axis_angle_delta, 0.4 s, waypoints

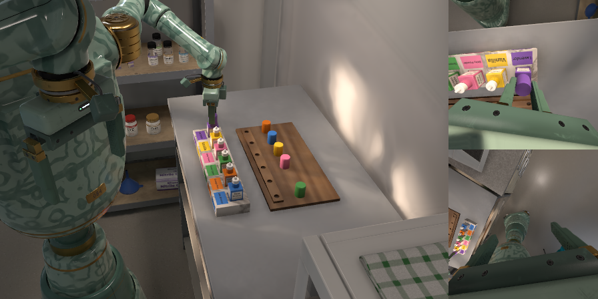R 408 -202 500, 0 0 -100, 0 -100 0, 110. L 116 533 100, 0 -1 -100, -46 89 0, 29. Base. Camera 822 -502 879, -44 68 -59, 84 54 0

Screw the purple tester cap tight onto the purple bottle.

right position: 0.1 0.0 0.0
left position: 0.1 0.0 0.0; rotation: 0.27 -0.25 -0.93 1.2; gripper: 4.0
base: 0.0 0.0 0.0
